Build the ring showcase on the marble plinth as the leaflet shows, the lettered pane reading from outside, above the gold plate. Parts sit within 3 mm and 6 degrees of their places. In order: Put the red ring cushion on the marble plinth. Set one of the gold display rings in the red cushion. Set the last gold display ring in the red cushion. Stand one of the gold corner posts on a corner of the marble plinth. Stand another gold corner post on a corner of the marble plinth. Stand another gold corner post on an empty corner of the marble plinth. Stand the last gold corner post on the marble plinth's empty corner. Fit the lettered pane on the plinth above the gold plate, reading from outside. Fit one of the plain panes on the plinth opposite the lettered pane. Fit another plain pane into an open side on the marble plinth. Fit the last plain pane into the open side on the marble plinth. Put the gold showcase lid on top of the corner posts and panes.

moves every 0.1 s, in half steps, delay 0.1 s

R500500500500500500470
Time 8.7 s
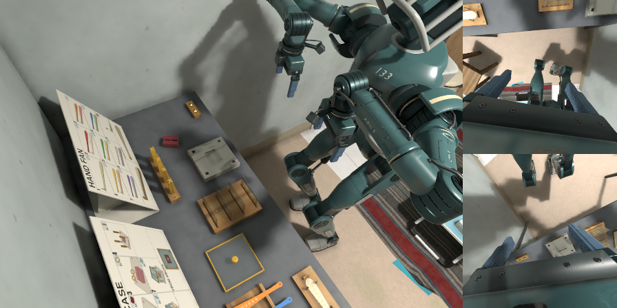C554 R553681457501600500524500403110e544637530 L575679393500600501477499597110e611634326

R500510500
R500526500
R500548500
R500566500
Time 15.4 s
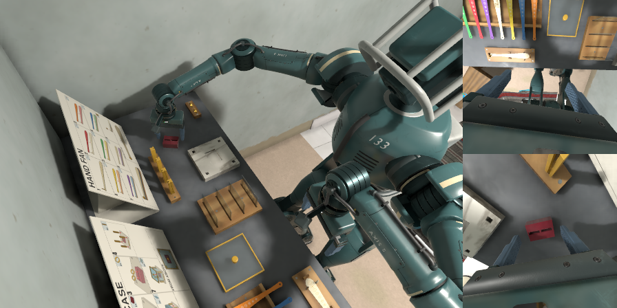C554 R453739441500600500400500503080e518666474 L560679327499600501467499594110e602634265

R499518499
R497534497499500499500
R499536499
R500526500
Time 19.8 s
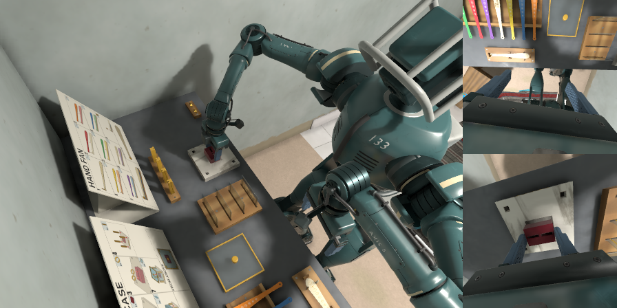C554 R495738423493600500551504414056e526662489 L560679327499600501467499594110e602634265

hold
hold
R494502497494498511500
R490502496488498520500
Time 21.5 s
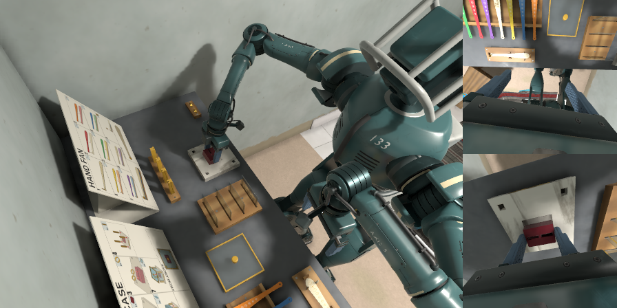C554 R493740422489599494552501414056e528663491 L560679327499600501467499594110e602634265

hold
R507498504510500490500
R511484509519500485500
R506480506514500489500
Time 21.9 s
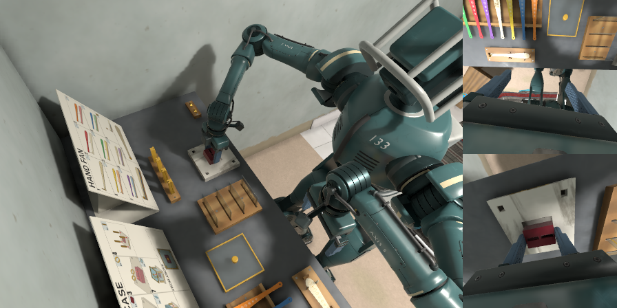C554 R494739423493600499552502414056e526662489 L560679327499600501467499594110e602635265

R503490503
hold
hold
R500504500
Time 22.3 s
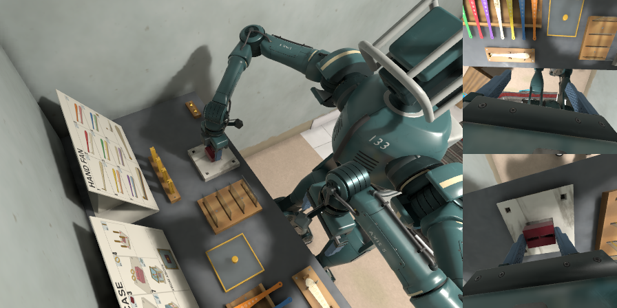C554 R495737424497600503552504415056e526662488 L560679327499600501467499594110e602634265

R501508501
R504512499
R507512499
R503512500502500493500
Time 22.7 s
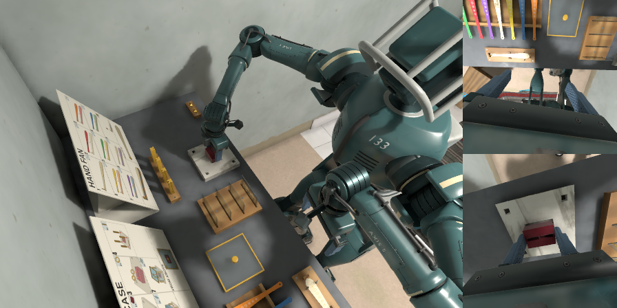C554 R496739423497600503552504415056e525662488 L560679327499600501467499594110e602634265

R497510500500500486500
R497506500499500490500
hold
hold
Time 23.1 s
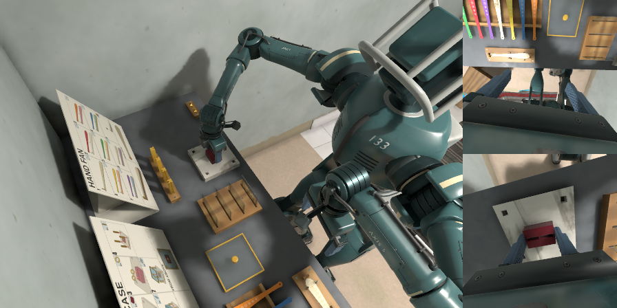C554 R495741423503600503552501414056e525663487 L560679327499600501467499594110e602634265

R500502500500500500511
hold
R500502500
hold
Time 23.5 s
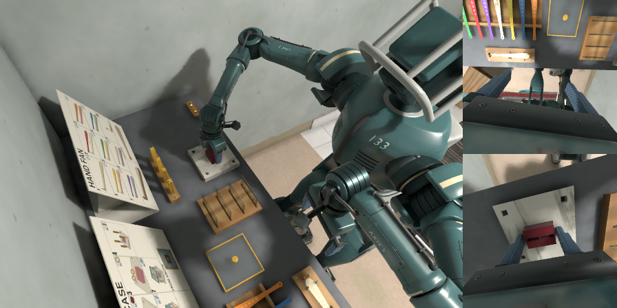C554 R495741423503600503552501414067e525663487 L560679327499600501467499594110e602634265

hold
hold
R500484500
R498466504
R491454520500506500500
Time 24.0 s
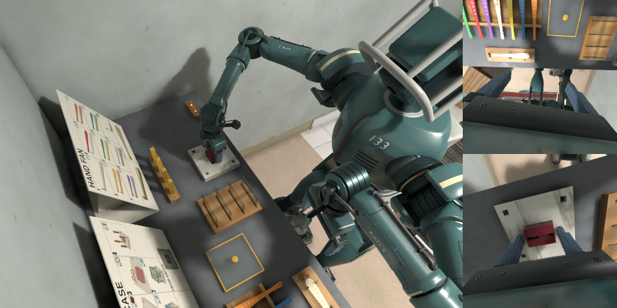C554 R495736424503600503551501414067e525662488 L560679327499600501467499594110e602634265

R482452542500514500500
R474466566500534500500e529480539
R467482581499554501500
R463490585499562501500
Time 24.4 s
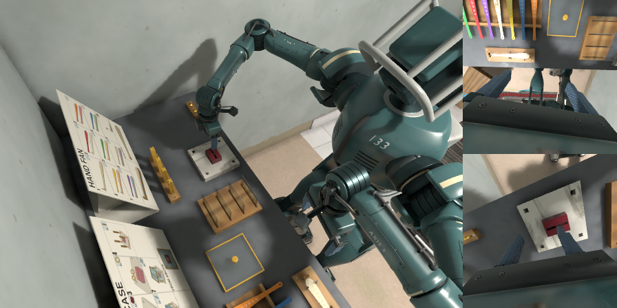C554 R489729439503600501523500403067e531658496 L560679327499600501467499594110e602634265

R463496585499566501500
R464498584499568501500
R466500583500568503500
R466500583500568503500
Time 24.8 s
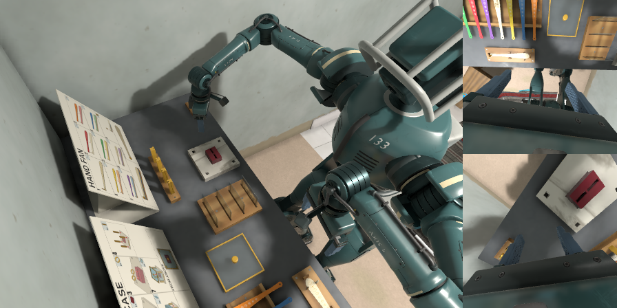C554 R482729456502600499478500403067e539658502 L560679327499600501467499594110e602634265

R466502586501568501500
R464504584501568501500
R464506584500566503500
R466512580500560503500
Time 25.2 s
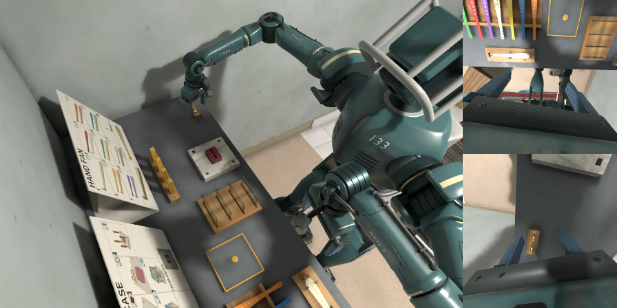C554 R475730475500600499432500427067e542659505 L560679327499600501467499594110e602634265

R469516577501550501500
R475522563501532501500
R481528546501518501500
R488528525e486500491
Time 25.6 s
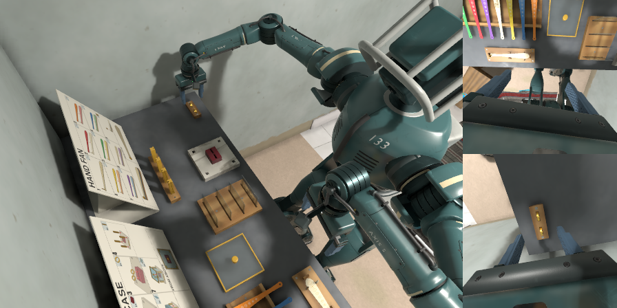C554 R469735489499600500414499449067e541660504 L560679327499600501467499594110e602634265

R494524508
R499512501
R501506501500500500500
hold
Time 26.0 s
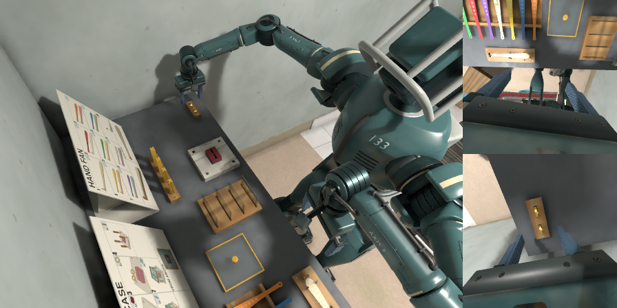C554 R469738490499600500414499449067e539660503 L560679327499600501467499594110e602634265

hold
R497512497500500497460
R496526496500498497460
R496528496501498499460
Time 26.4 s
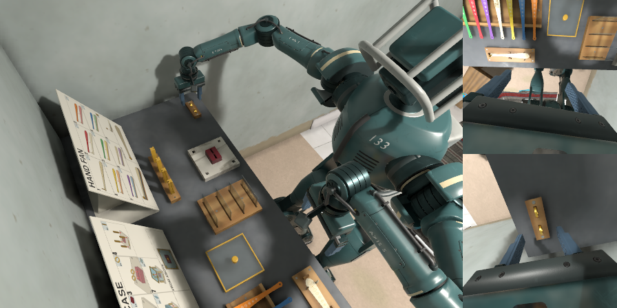C554 R468741490501600500414500449055e538661502 L560679327499600501467499594110e602634265

R500522500500500500468
R500512500
hold
hold
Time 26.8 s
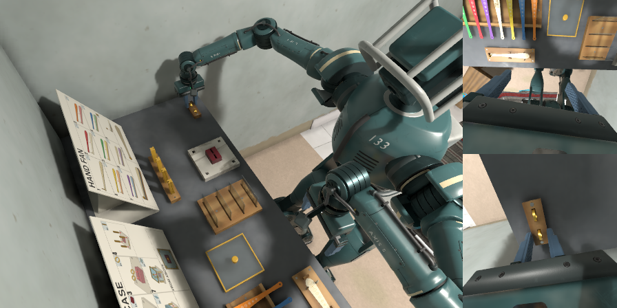C554 R468744490501600500414501449023e537662501 L560679327499600501467499594110e602634265

hold
hold
hold
R500500500500500500477
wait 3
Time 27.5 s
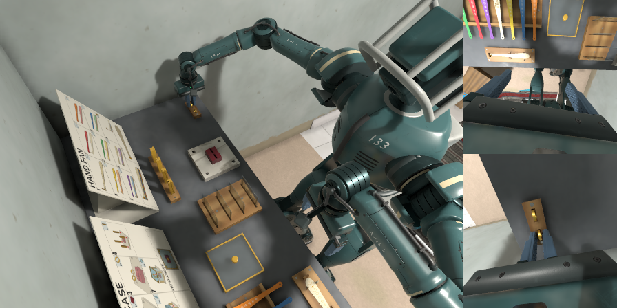C554 R468744490501600500414500449004e537662501 L560679327499600501467499594110e602634265

hold
hold
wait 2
R500482500
R502464496
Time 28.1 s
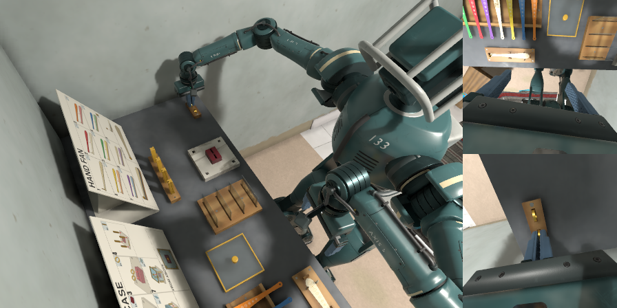C554 R468742490501600500414500449004e537662501 L560679327499600501467499594110e602634265

R509452480499500501500
R518448458497500506500
R528456434496500510500
R537470415491500514500
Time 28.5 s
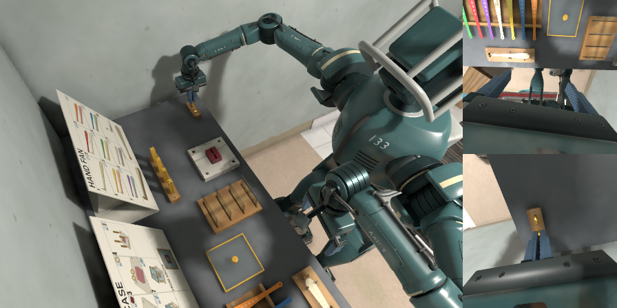C554 R473731478495600497414494449004e543659506 L560679327499600501467499594110e602634265

R540482406488500517500
R540490406488500517500
R542494405488500517500
R540496403488500517500
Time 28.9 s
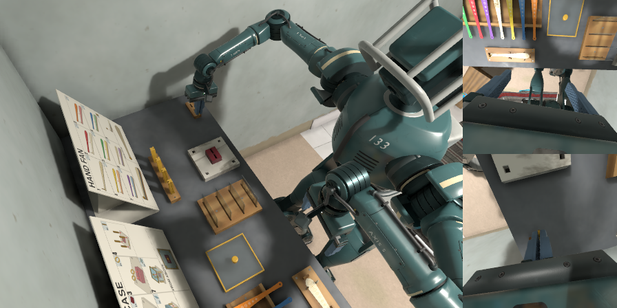C554 R480729460483598490416480450004e548658509 L560679327499600501467499594110e602634265

R540498403488500517500
R540502403488500517500
R539504410490500515500
R536504419491500511500e476500487
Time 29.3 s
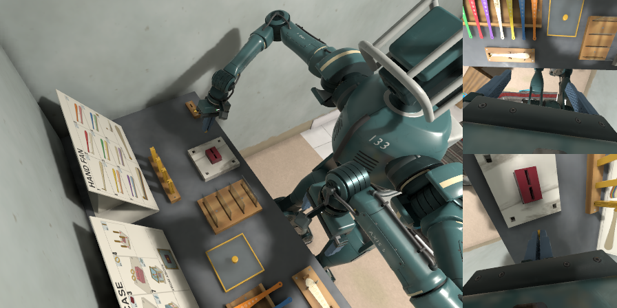C554 R489729439470594483419466452004e547660508 L560679327499600501467499594110e602634265

R530506430494500508500
R524510447
R515518469499500501500
R506518486
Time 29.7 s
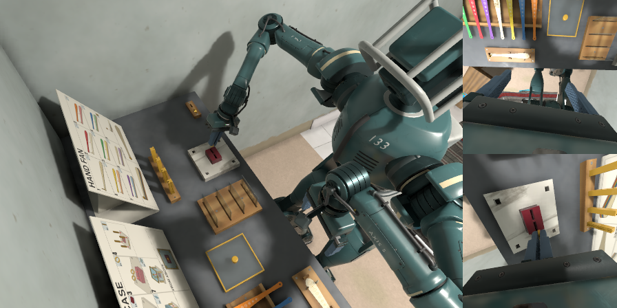C554 R494732427466592481421461453004e541661504 L560679327499600501467499594110e602634265

R503512494
hold
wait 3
R499500501
hold
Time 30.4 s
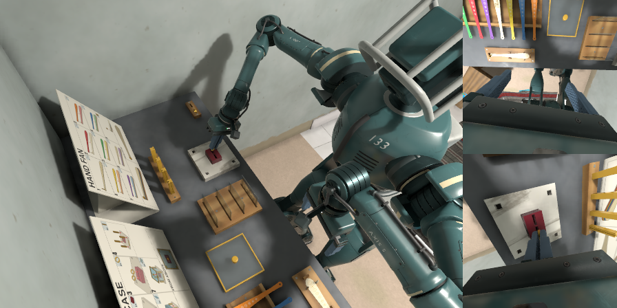C554 R494733426466592480421461453004e540661504 L560679327499600501467499594110e602634265

R500500503
hold
R500500500
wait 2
R499506499499498499500
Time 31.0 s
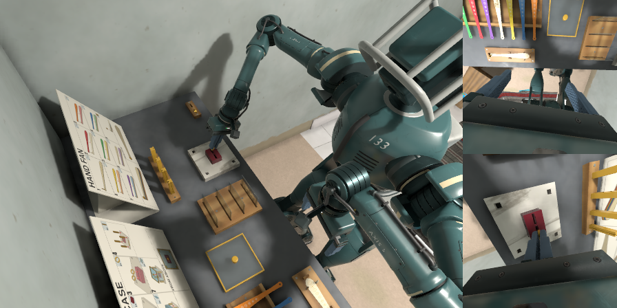C554 R494733427466592480421461453004e541661504 L560679327499600501467499594110e602634265

R500512497500498497500
R501512499500500497500
R501508501
R503506503
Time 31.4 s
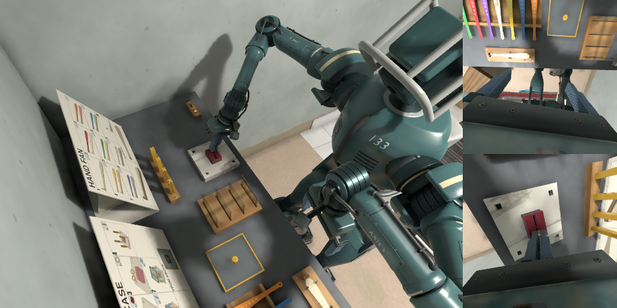C554 R494735426468593480421462452004e540662503 L560679327499600501467499594110e602634265

R504504504501500499500
R501504501507500487500
R499506499515500478500
R496506496518500472500
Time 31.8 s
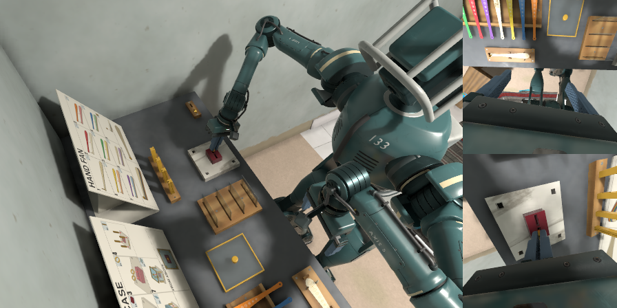C554 R495736427474595483418469451004e537662501 L560679327499600501467499594110e602634265

R497506497519500471500
R497506497519500471500
R497506497518500472500
R497502497510500482500
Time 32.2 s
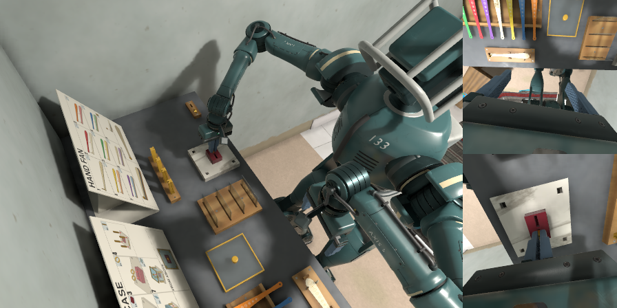C554 R494738426499600499414498449004e528662491 L560679327499600501467499594110e602634265

hold
hold
hold
R500500500500500500511
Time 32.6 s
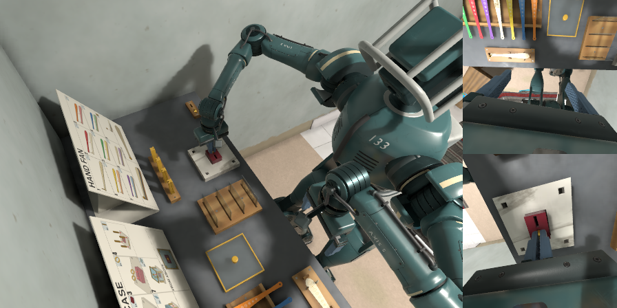C554 R494738426502600500414501449004e527662490 L560679327499600501467499594110e602634265

hold
hold
hold
hold
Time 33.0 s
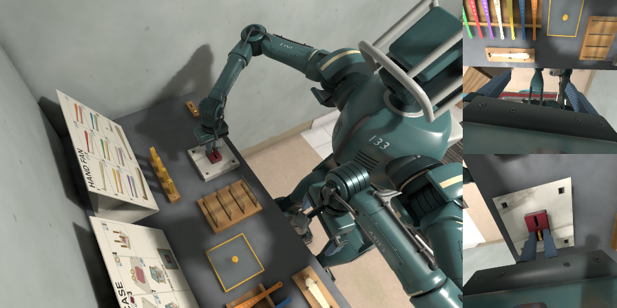C554 R494738426502600500414501449015e527662490 L560679327499600501467499594110e602634265

hold
R500482500500500500508e501484504
R498466507
R486466535
R473476567
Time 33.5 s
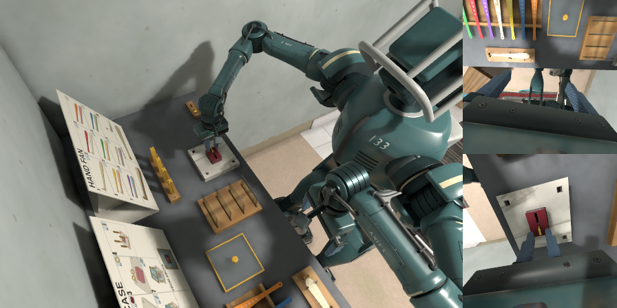C554 R492732431501600500414501448023e528659492 L560679327499600501467499594110e602634265

R464486590
R461494598
R461498601501500501500
R461502604
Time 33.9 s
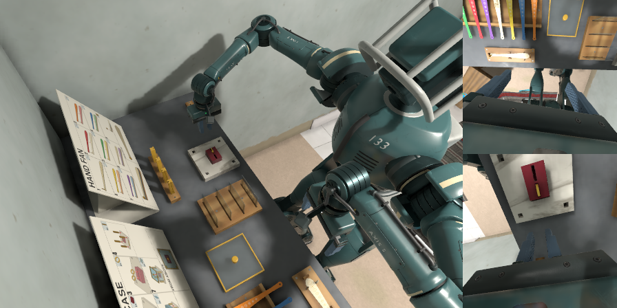C554 R483730453501600500414501449023e537658501 L560679327499600501467499594110e602634265

R460506602
R460510600
R463518594500500503500
R467528584
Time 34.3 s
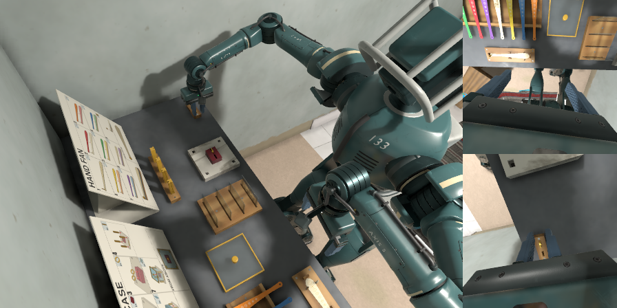C554 R475733475500600500414500449023e541659505 L560679327499600501467499594110e602634265

R477540560
R487548532e489504491
R493542513
R497530503
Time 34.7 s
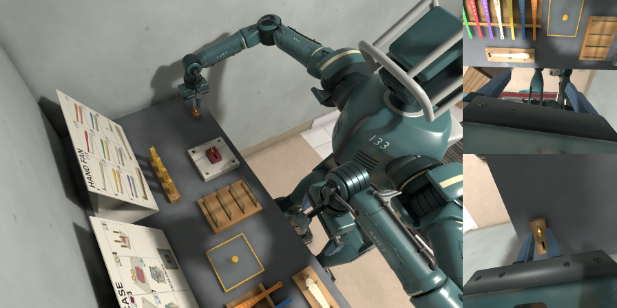C554 R473742481500600500414500449023e540661503 L560679327499600501467499594110e602634265

R501516501
hold
hold
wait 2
R500500500500500500477
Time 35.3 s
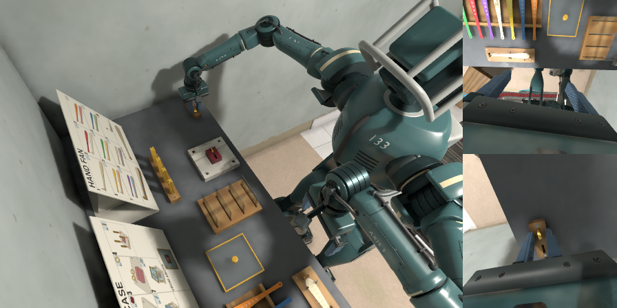C554 R473744482500600500414500449023e539661503 L560679327499600501467499594110e602634265

hold
hold
hold
hold
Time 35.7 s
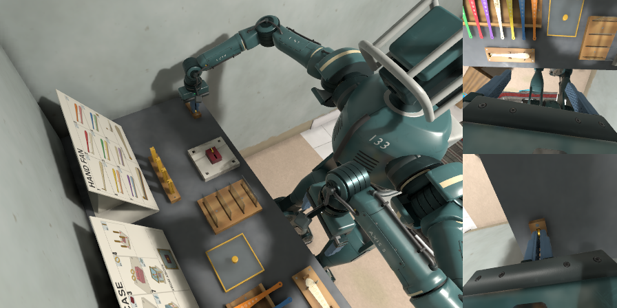C554 R473744482500600500414500449004e539661503 L560679327499600501467499594110e602634265

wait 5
R500500497
hold
hold
hold
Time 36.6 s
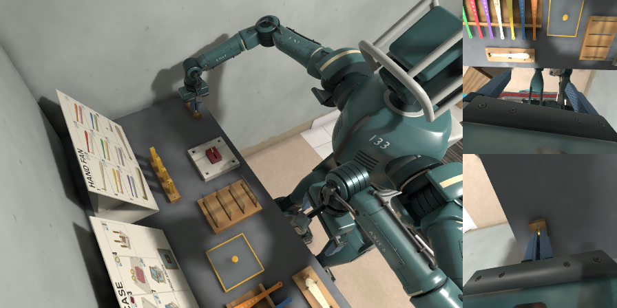C554 R473744481500600500414500449004e539661503 L560679327499600501467499594110e602634265

R499484499
R500464497
R506446483500500503500
R516440465498500504500
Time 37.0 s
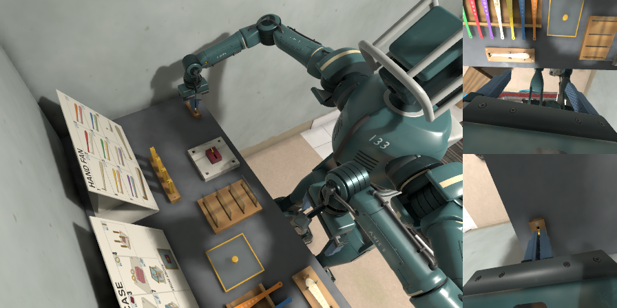C554 R473737480499600500414499448004e541659505 L560679327499600501467499594110e602634265

R527448441494500508500
R536464422490500513500
R537476409488500517500
R539484405488500517500
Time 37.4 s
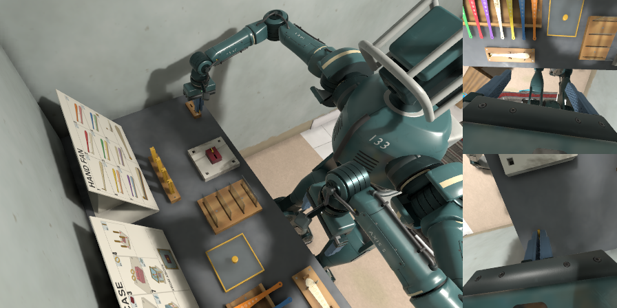C554 R480728463489599494415488449004e547658508 L560679327499600501467499594110e602634265

R540492406488500517500
R542496405488500517500
R539500405488500517500
R539502405488500517500
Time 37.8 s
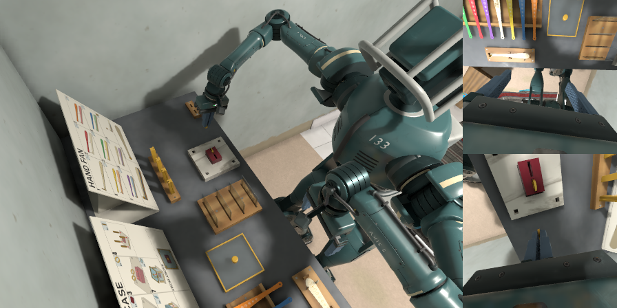C554 R490727439474596485418471451004e546659508 L560679327499600501467499594110e602634265

R539506410490500515500e472500482
R536510419493500513500
R527514436494500508500
R522522451
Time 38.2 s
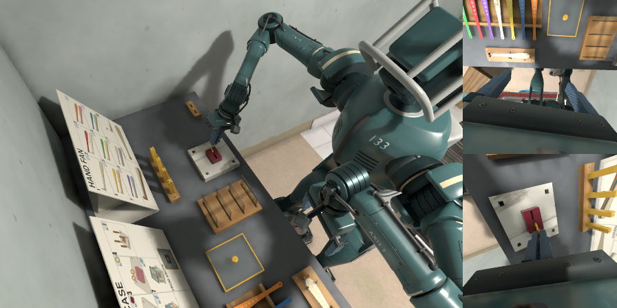C554 R497729423467592481421461452004e539660503 L560679327499600501467499594110e602634265

R513526473
R504524490
R501514499
hold
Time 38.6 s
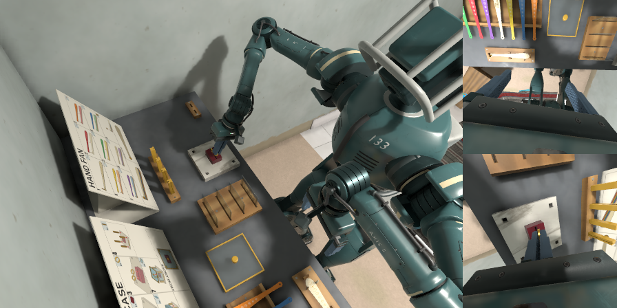C554 R498733420467592480421461453004e536662500 L560679327499600501467499594110e602634265

hold
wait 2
R499506501
R497510503499500499500
R499510501
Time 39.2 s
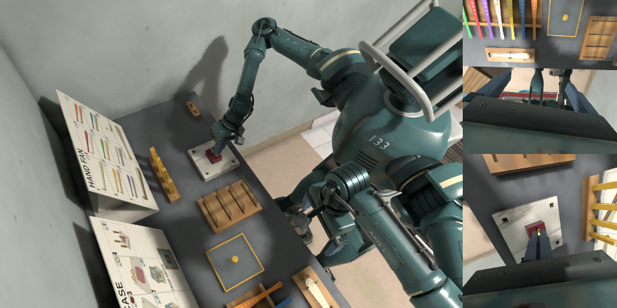C554 R498734421467592480421462453004e537662501 L560679327499600501467499594110e602634265

R501508501
R503506503
R503504503501500499500
R500506500507500487500
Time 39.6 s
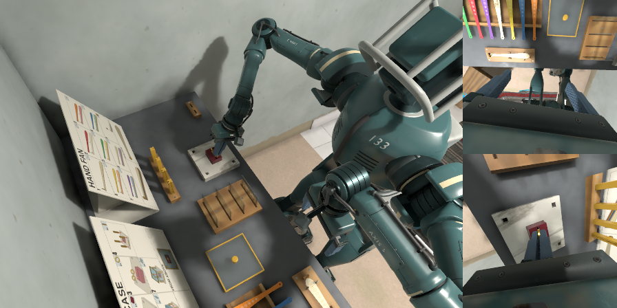C554 R498736421468593480421462453004e537662501 L560679327499600501467499594110e602634265

R499506499515500475500
R497506497519498471500
R497506497519498471500
R497508497519500471500
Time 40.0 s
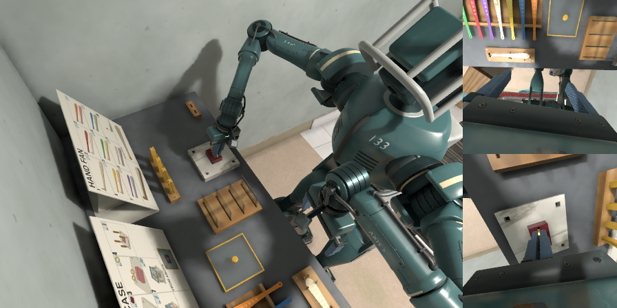C554 R498737421485598490416482449004e529662493 L560679327499600501467499594110e602634265

R496506498516500473500
R497502497509500483500
hold
R500502500
